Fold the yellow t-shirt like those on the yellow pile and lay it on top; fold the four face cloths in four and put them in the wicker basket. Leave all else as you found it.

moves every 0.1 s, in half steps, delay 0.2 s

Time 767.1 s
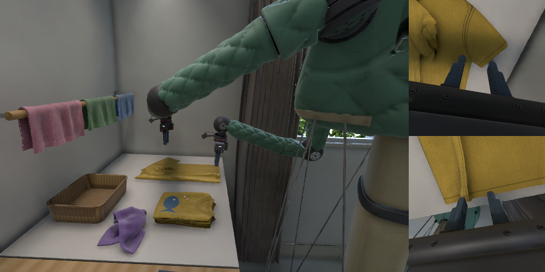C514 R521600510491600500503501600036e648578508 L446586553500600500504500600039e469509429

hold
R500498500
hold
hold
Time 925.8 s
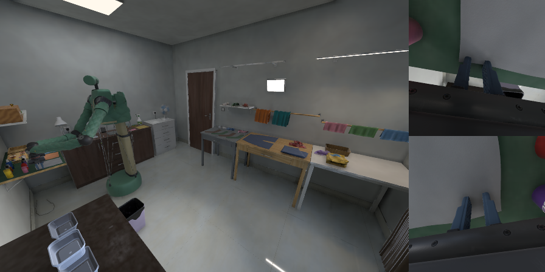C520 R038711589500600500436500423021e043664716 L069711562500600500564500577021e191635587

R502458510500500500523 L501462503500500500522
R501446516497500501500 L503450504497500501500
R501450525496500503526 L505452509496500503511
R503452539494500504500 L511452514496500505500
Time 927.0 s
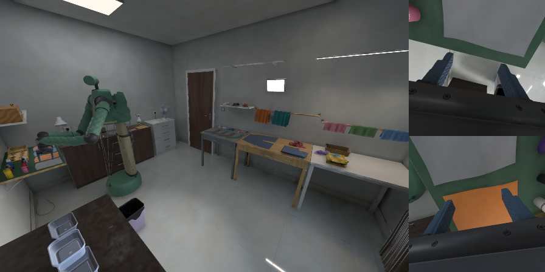C520 R038689614491599489437486424083e036671741 L081690574492599490563512577079e211629585

R494478577495500506510 L543474550493500505511
R492480572493500505500e492504563 L535478546493500505500e537488502
R492484567494500504506 L531480542493500505507
R494488559496500503500 L528482538496500505500
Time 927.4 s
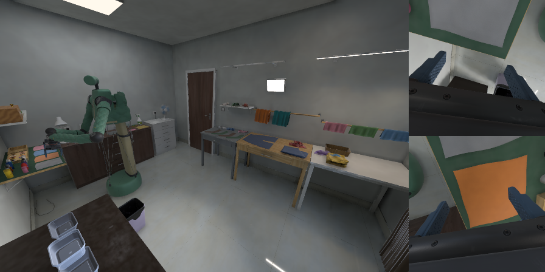C520 R037684631487598484438479425104e032672758 L091685585487598485562520576103e224627587

R494490548496500503500 L524486534496500503500
R497494530 L515492520
R498496513
L501498503
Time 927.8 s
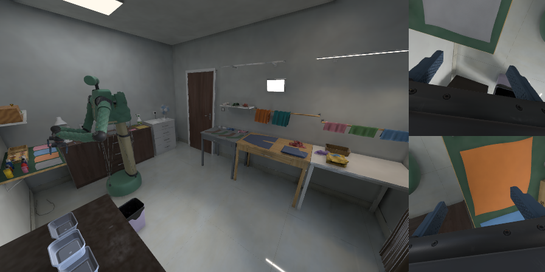C520 R036682643484597480438474426110e031672771 L097681592484597481561525575110e231625588

hold
hold
hold
hold
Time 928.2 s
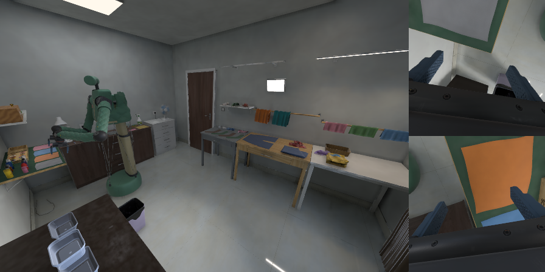C520 R036682644484597480438474426110e031672773 L098681593484597480561525575110e231625588

hold
R500498504
hold
hold
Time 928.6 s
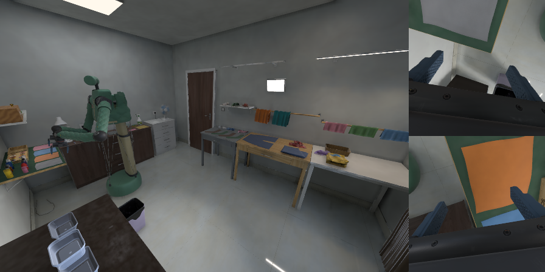C520 R036681644484597480438474426110e031672773 L098681593484597480561525575110e231625588

hold
B499501500
B494504499
B487509497
L503496504499500502500 B480514495
B474520493
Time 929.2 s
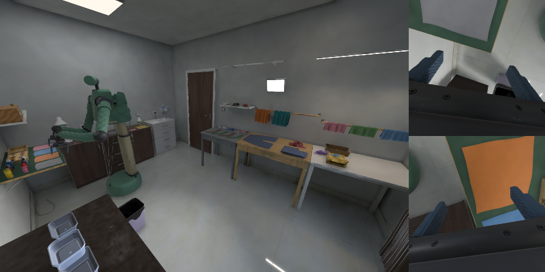C520 R036682644484597480438474426110e032672773 L098682593484597481561525575110e232625588

B468524492
B462529491
L502498501 B456533490
B451536488
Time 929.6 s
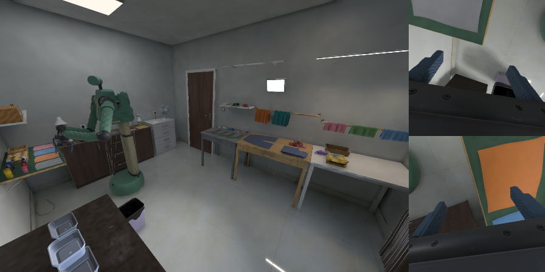C520 R047681650484597480437474427110e045672779 L108681598483597480563526574110e242625590

B448538487
B444541486
B443543486
B440545486
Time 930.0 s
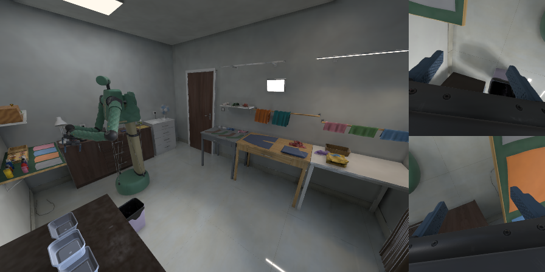C520 R068682659483597481434474429110e070672788 L127681605482597481565526572110e261625593

B441544486
B440545486
B440545485
B443543486
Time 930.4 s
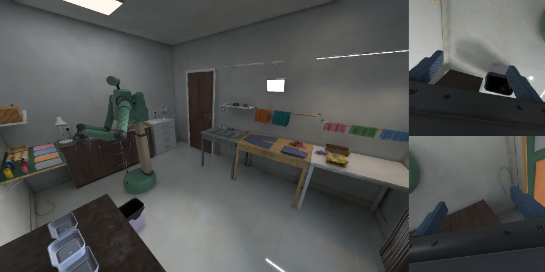C520 R097681670482597482431474432110e109672800 L153681613482597482568526568110e289625596

B445541487
B450538488
B452536488
B457532490
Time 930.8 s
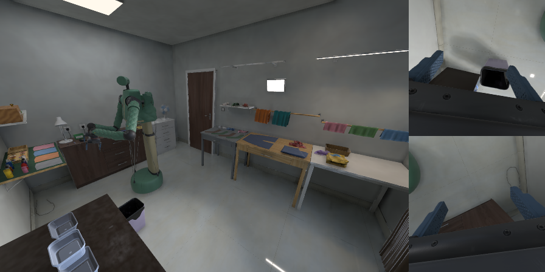C520 R123681679481597482429474435110e138672808 L177681620481597483571526566110e311625597

B463527491
B468523492
B475519494
B481514496
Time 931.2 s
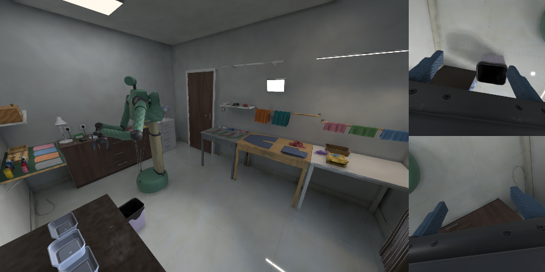C520 R141681685481597483427474437110e159672813 L194681624480597483573526564110e325625597

B488509497
hold
hold
hold
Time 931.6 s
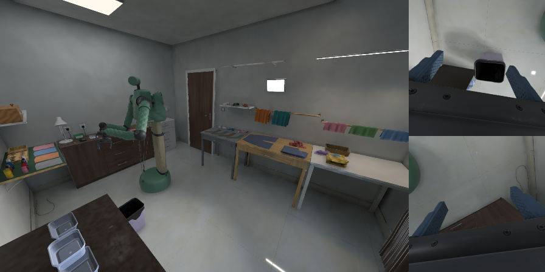C520 R149681687481597483426474438110e167672815 L201681626480597484573526563110e331625597

R497484505496506498500 L499482502501494503500
R497466507494514499500 L499466502504486506500
R492454507490520497500 L497456501505480509500
R490452506490522497500 L495454502505478509500
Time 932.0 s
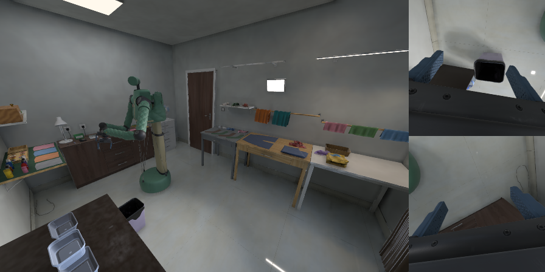C520 R148680687481597482424474440110e167672814 L200680626480597484571526565110e332625597

R486450506488524497500 L491450500504476511500
R481448507488526497500 L487446500506474512500
R478444509487528496500 L487442500506472512500
R478436509487530496500 L487436500507472512500
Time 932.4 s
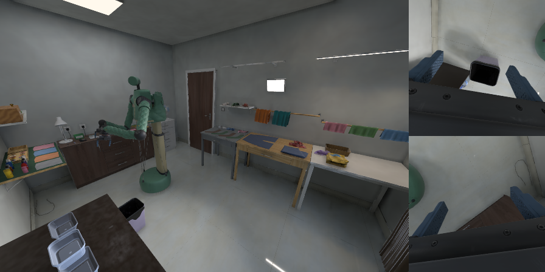C520 R146671688480596479416472453110e169673813 L199671625476596483560528575110e332625597

R482434509487530496500e517510466 L489434499507470512500
R480434508485532495500e517510460 L490434497506468514500
R480430510485534495500e514508458 L487430498506466514500
R477428511484534497500e508506455 L487428498506466514500
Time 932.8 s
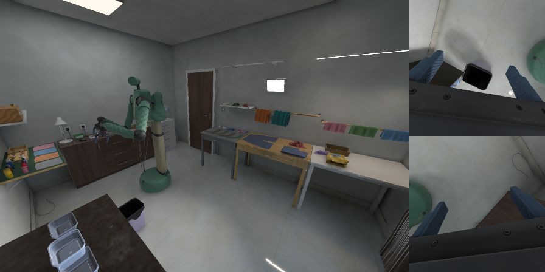C520 R141658689478594474407472477110e173676807 L196658625471594483538528588110e331625597

R477428511484534497500 L485428499508466515500
R474428512485536495500 L485426499508466515500
R475426510483536494500e466484468 L486426498508466515500
R475426510483536494500e420460499 L487424498506464514500
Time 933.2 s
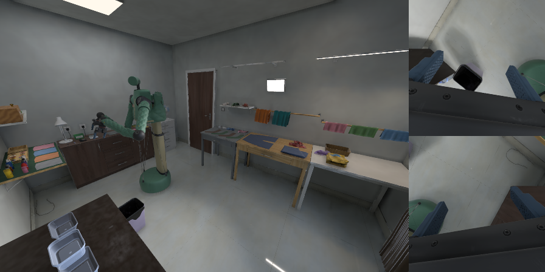C520 R136643691474591469404474504110e175677798 L193643624465592480512525596110e327626597

R474428512485534495500e395446520 L487426500506466514500
R473426514485534495500e392438521 L487426500508466515500
R478428514485532495500e403438517 L487430498508466515500
R479428512484534497500e408436516 L488428497506466514500
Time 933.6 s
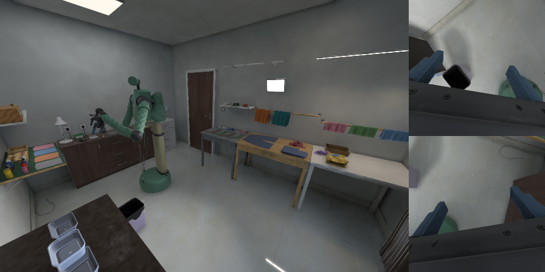C520 R132630692470589466406479528110e163670799 L191630623462589476488521597110e321627597

R480434508485532495500e416436513 L490432497505468513500
R480434510485530495500e421434513 L492436498506470514500e457486488
R481438511485528495500e429438513 L492440498507472512500e466464475
R483442512487526496500e437438512 L492442498506474512500e470452470
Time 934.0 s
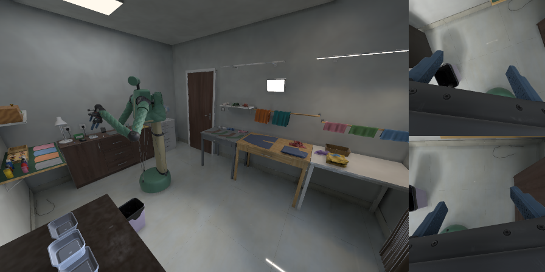C520 R126615694464586464417488554110e140654804 L188615622459586471461512591110e312628596

R484448510488524497500e445442509 L492446498504476511500e472450471
R484450510488524497500e447442508 L494450499505476509500e476448471
R488456507491520496500e457450506 L494456499505480509500e480450473
R490460506493516497500e464456505 L496462500505484509500e484452477
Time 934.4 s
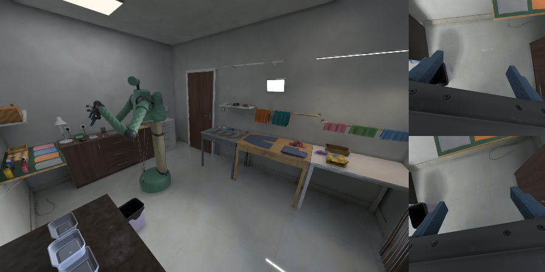C520 R122604696459584464428495569110e128642806 L186604621457584466444505583110e307617590

R496476505495510497500e479474503 L497476501502490505500e492470485
L501490503502496501500
R501496503
hold
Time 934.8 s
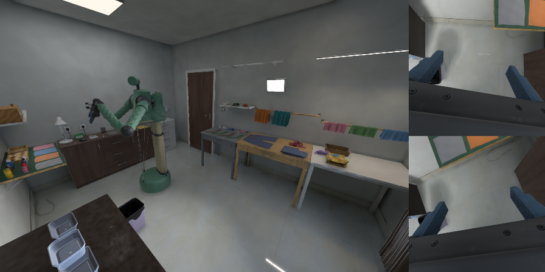C520 R120598697457583464436500577110e123636807 L185598620457583464436500576110e305610586

hold
hold
R504498502 L504498502
hold
hold
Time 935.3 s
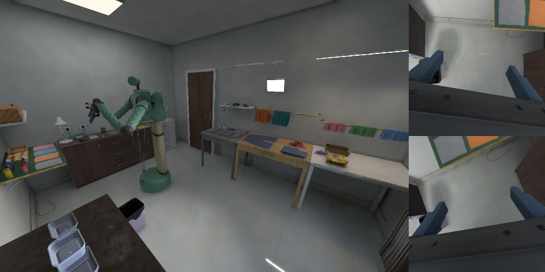C520 R120598697457583464436500576110e123636807 L185598620458583464436500576110e306610587

hold
B499501498
B499501494
B500500488
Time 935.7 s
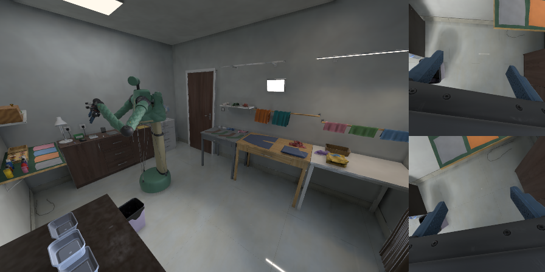C520 R121598697457583464436500576110e123636807 L185598620458583464436500576110e306610587

B500500481
B500500473
B500500466
B500500459
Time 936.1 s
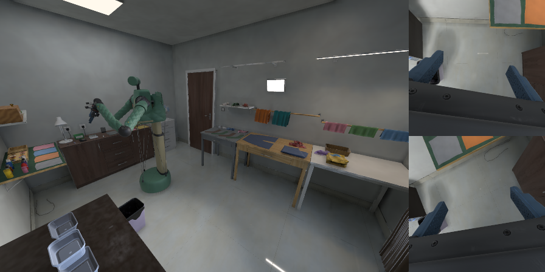C520 R118598703456583466439500579110e124636812 L180598624456583466439500579110e300610586

R501498503 B500500454
B500500448
B500500442
B500500438
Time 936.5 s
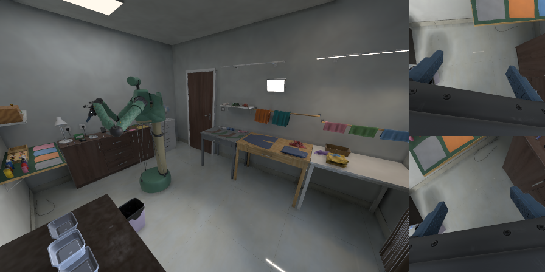C520 R111598727451583472451500587110e133636835 L160598640452583473451500587110e273610585

B500500431
B500500427
B500500423
B500500420
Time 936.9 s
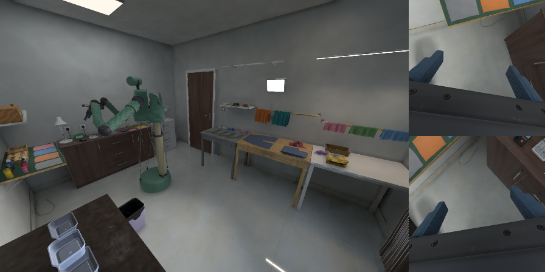C520 R106598760447583482468500595110e149636862 L138598666447583482468500595110e238610590

B500500418
B500499414
B500500414
B500500412
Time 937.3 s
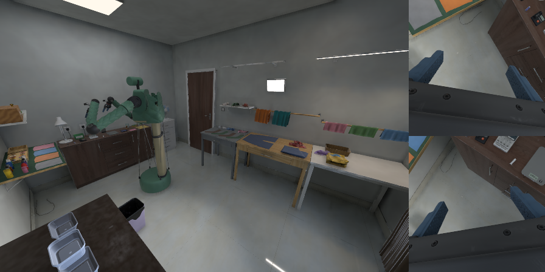C520 R110598802444583495491500600110e175636891 L119598702445583495491500600110e198610606

B500500408
B500500409
B500500410
B500500412
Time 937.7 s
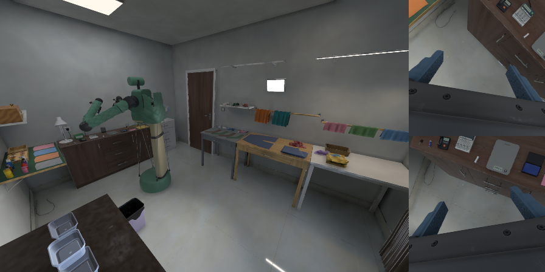C520 R124598845445583509517500599110e210636914 L108598746445583509517500599110e160610632

B500500413
B500500415
B500500418
B500500421
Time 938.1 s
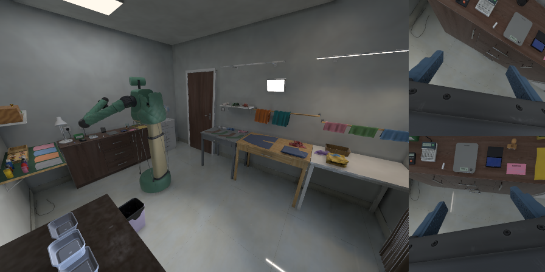C520 R145598877448583521538500593110e239636925 L107598785449583521538500593110e137610657

B500500425
B500500428
B500500435
B500500439
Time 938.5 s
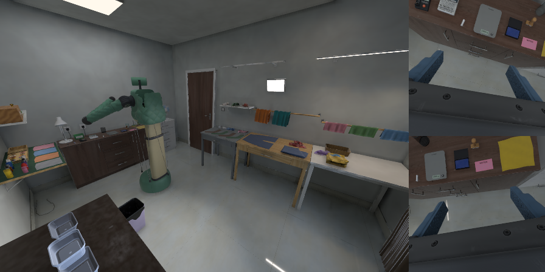C520 R176598908455583533559500580110e284636931 L117598827455583533560500580110e112610702

B500500445
B500500450
B500500455
B500500462
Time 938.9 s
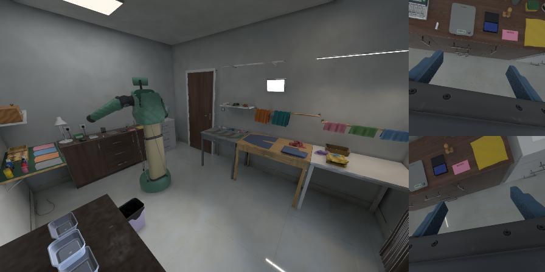C520 R198598921460583539571500571110e305636929 L128598851461583539571500571110e105610724

B500500470
B500500476
B500500483
B500500490
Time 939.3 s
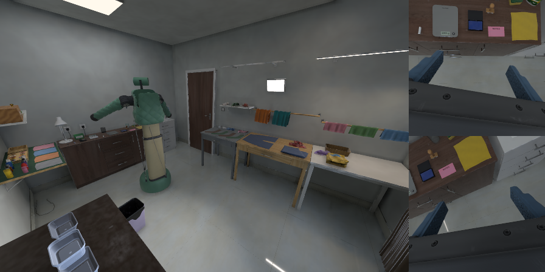C520 R216598930465583543578500563110e326636925 L138598867465583543578500563110e101610747

hold
hold
hold
hold
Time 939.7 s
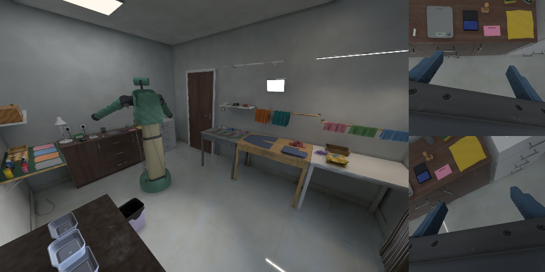C520 R219598931466583544579500561110e329636924 L140598870466583544579500561110e101610751

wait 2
B500500499
B500500495
B500500488
B500500480
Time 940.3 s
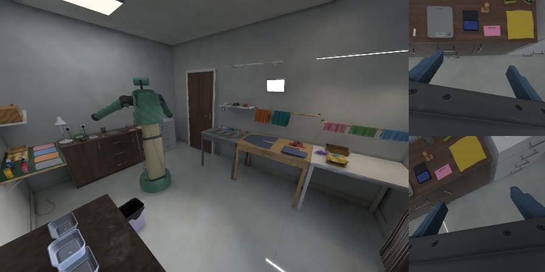C520 R219598931466583544579500561110e330636924 L140598870466583544579500561110e101610751

B500500473
B500500466
B500500459
B500500453
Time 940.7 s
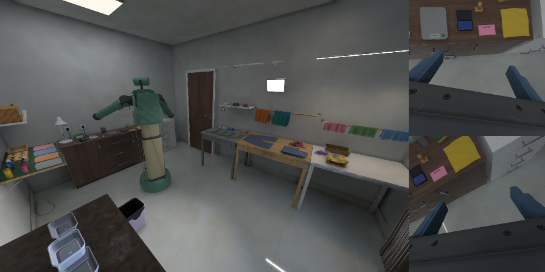C520 R227598934468583546582500557110e337636921 L145598877468583546582500557110e100610760

B500500446
B500500440
B500500435
B500500429
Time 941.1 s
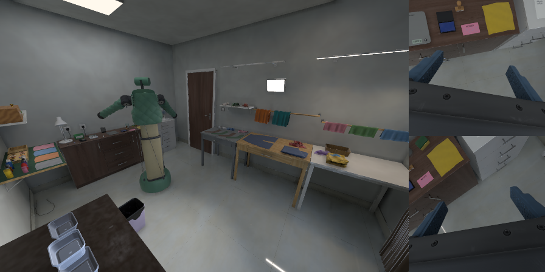C520 R250598940474583550589500546110e357636913 L161598894475583549589500546110e101610784

B500500426
B500500421
B500500418
B500500417
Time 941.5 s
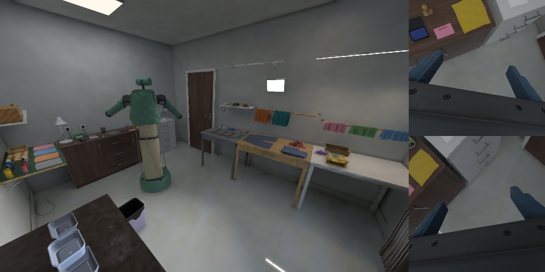C520 R289598942486583554597500524110e392636888 L193598918487583554597500524110e111610830

B500500412
B500500412
B500500409
B500500410
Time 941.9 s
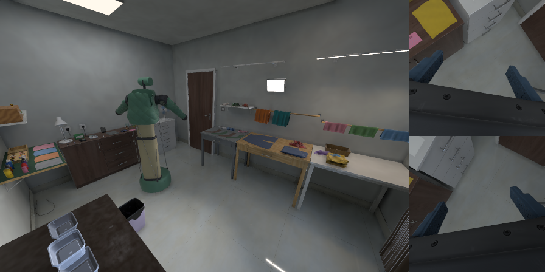C520 R326598937498583556600500504110e411636867 L226598933498583555600500504110e125610859

B500500412
B500500413
B500500413
B500500416
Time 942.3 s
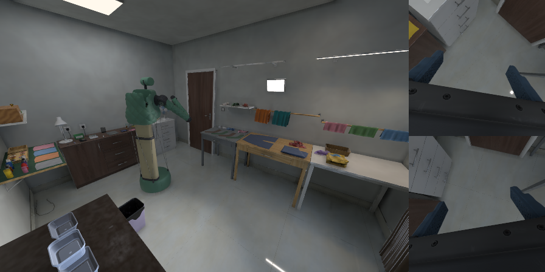C520 R373598918514583554597500475110e436636821 L276598942514583554597500475110e162610904

B500500421
B500499425
B500499428
B500500432
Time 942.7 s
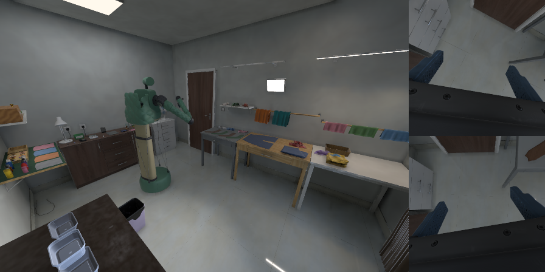C520 R406598892526583549588500453110e445636784 L317598939526583549588500453110e197610928

B500501438
B500500443
B500500450
B500500457
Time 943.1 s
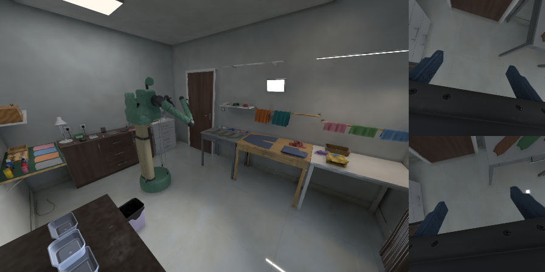C520 R427598866535583544578500437110e445636754 L350598929535583543578500437110e228610940

B500500463
B500500470
B500500477
B500500485
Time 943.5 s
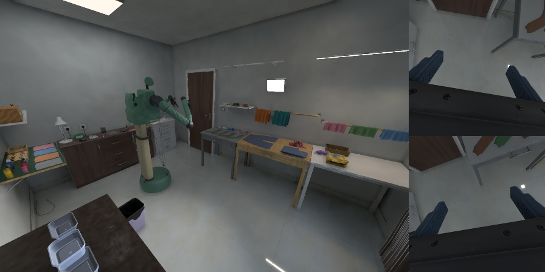C520 R437598850539583540570500429110e443636740 L367598921539583539570500429110e244610945

B500500492
hold
hold
hold
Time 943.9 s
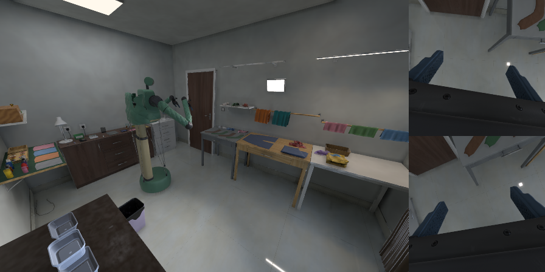C520 R441598842541583538567500426110e442636732 L374598916541583537567500426110e252610946

B501499499
B503497496
B505495492
B508492489
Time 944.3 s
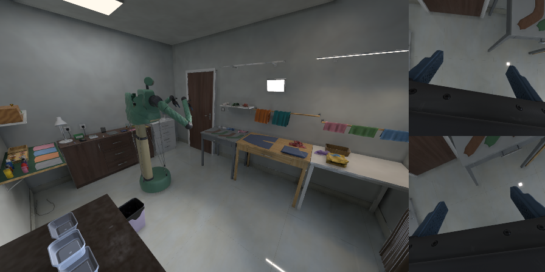C520 R441598842542583537567500425110e442636731 L375598916542583537567500425110e254610946

B511488485
B513486482
B515483478
B517481474
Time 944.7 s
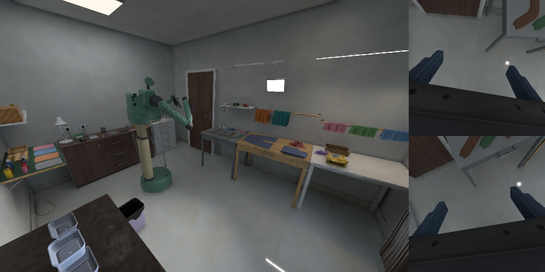C520 R449598836543583536564500423110e447636723 L385598912543583535564500423110e268610947

B520478471
B522476468
B524473465
B526471461
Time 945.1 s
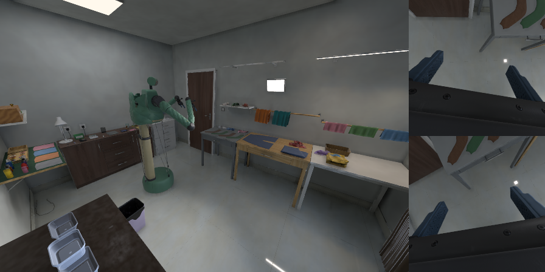C520 R465598821546583532558500418110e454636709 L407598903545583532558500418110e294610946

B527470459
B529467456
B531464453
B532463452
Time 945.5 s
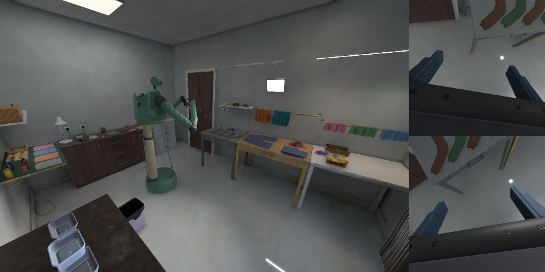C520 R483598802548583528550500413110e461636693 L433598888548583527550500413110e321610943

B533462450
B533462450
B535460447
B535460448
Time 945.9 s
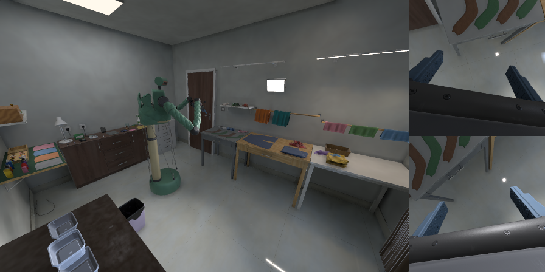C520 R508598766552583520536500407110e470636659 L473598859552583520536500407110e376610929

B536458446
B535459446
B536459445
B536459446
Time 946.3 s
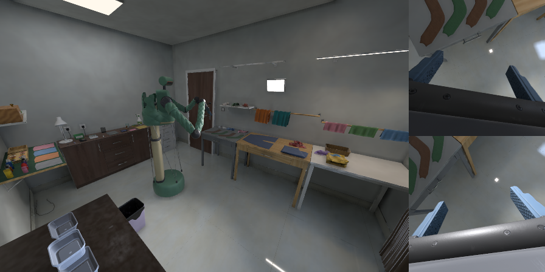C520 R525598734554583513523500403110e473636636 L502598831554583513523500403110e410610915

B536459447
B535459447
B534460448
B534460448
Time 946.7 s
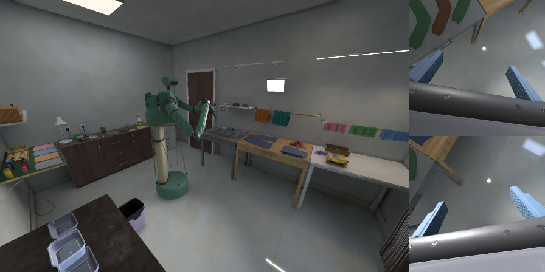C520 R540598692556583504507500400110e473636604 L532598792555583504507500400110e454610890

B533463450
B532464452
B530465454
B529467457
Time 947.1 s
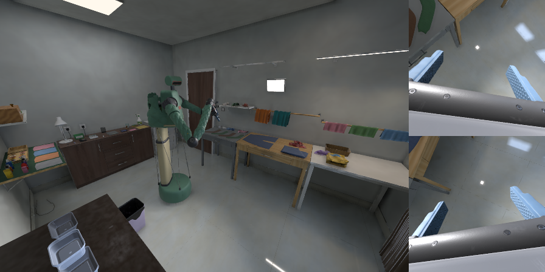C520 R547598647556583495491500400110e466636568 L556598746555583495491500400110e500610852

B528469458
B526471462
B524472464
B522475467
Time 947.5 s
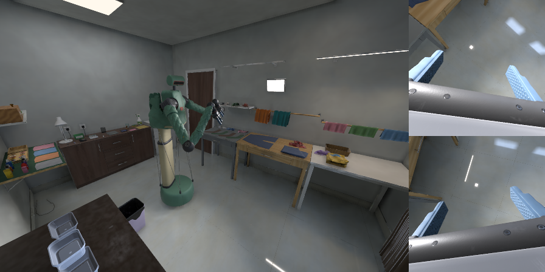C520 R548598616555583489480500402110e460636550 L568598714554583489480500402110e520610830

B520478470
B518480473
B516483477
B514485480
